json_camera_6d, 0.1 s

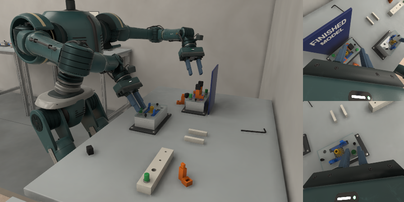R -44 25 946, 51 85 -11, -61 27 -75, 23. L 204 -133 1110, 16 94 -31, -97 9 -23, 40. Base. Camera 438, 1 -94 -35
{"right": {"position": [-0.044, 0.025, 0.946], "rotation": [0.608, -0.449, -0.655, -0.606, 0.270, -0.748], "gripper": 0.023}, "left": {"position": [0.204, -0.133, 1.110], "rotation": [0.190, -0.341, -0.921, -0.969, 0.086, -0.232], "gripper": 0.040}, "base": [0.000, 0.000, 0.000]}

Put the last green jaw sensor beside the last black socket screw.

{"right": {"position": [-0.044, 0.011, 0.936], "rotation": [0.608, -0.449, -0.655, -0.607, 0.270, -0.748], "gripper": 0.023}, "left": {"position": [0.204, -0.133, 1.110], "rotation": [0.190, -0.341, -0.921, -0.969, 0.086, -0.232], "gripper": 0.040}, "base": [0.000, 0.000, 0.000]}
